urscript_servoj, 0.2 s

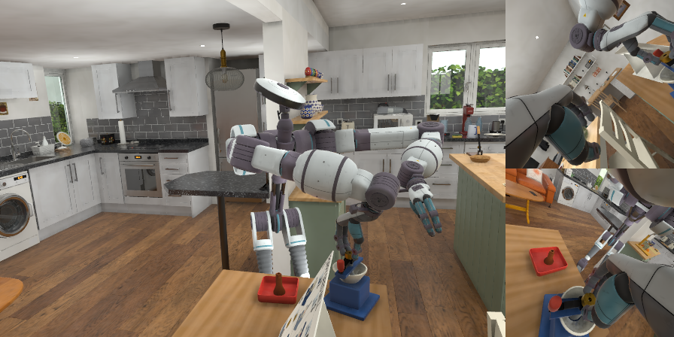R joints 121 8 -110 63 -51 106 41, 723 26 180, 2 -1 -100, -98 -20 -1, 22, tips 20 36 153, 34 78 154, 8 79 155. L joints 125 73 -113 123 16 -37 62, 744 299 229, 57 7 -82, -75 44 -49, 45, tips 22 -25 153, 34 -91 154, 9 -91 155. Torso joints 483. Base. Camera 1728 -459 691, -96 18 -20, 19 98 -5
servoj([2.1135, 0.1439, -1.9149, 1.1031, -0.8878, 1.8490, 0.7242]) # right
rq_move(209) # right
set_thumb([0.020, 0.036, 0.153]) # right
set_index([0.034, 0.078, 0.154]) # right
set_middle([0.008, 0.079, 0.155]) # right
servoj([2.1804, 1.2714, -1.9786, 2.1462, 0.2861, -0.6391, 1.0813]) # left
rq_move(158) # left
set_thumb([0.022, -0.025, 0.153]) # left
set_index([0.034, -0.091, 0.154]) # left
set_middle([0.009, -0.091, 0.155]) # left
set_torso([0.483])
set_base([0.000, 0.000, 0.0000])

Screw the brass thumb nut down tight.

servoj([2.1131, 0.2424, -1.9015, 1.1559, -0.7444, 1.6405, 1.1077]) # right
rq_move(240) # right
set_thumb([0.023, 0.055, 0.148]) # right
set_index([0.033, 0.071, 0.152]) # right
set_middle([0.008, 0.070, 0.151]) # right
servoj([2.1829, 1.2715, -1.9781, 2.1476, 0.2889, -0.6405, 1.0792]) # left
rq_move(157) # left
set_base([0.000, 0.000, 0.0001])
